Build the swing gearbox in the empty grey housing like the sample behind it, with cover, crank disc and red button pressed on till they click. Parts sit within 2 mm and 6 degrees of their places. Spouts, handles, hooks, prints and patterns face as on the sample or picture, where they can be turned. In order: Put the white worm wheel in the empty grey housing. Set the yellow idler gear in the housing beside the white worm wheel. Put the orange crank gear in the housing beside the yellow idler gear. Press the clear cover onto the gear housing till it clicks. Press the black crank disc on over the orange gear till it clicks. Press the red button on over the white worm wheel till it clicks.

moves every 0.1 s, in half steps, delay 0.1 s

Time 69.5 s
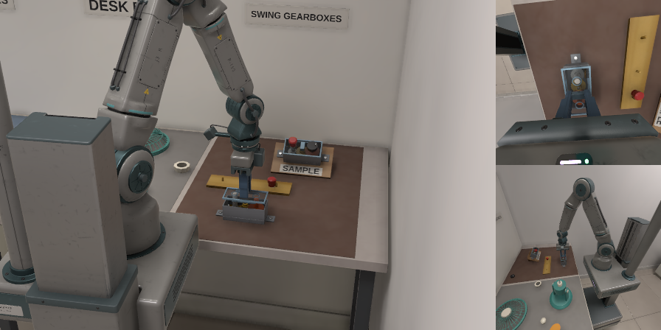C529 R502700573500600500521500598022e466563550

R500516500
R500514500
R500512500
R500512500
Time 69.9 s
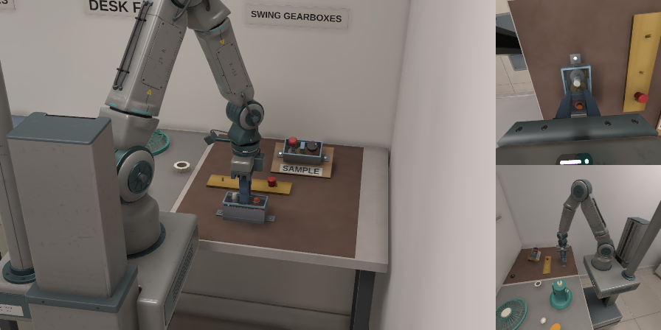C529 R502703573500600500521500598022e469565552

R500514500
R500516500
R500520500
R500524500
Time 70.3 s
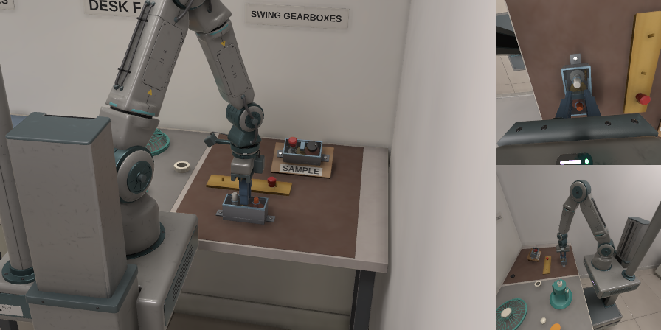C529 R502704573500600500521500598022e470566553

R500528500
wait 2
R500520500
R500512500
R500506500
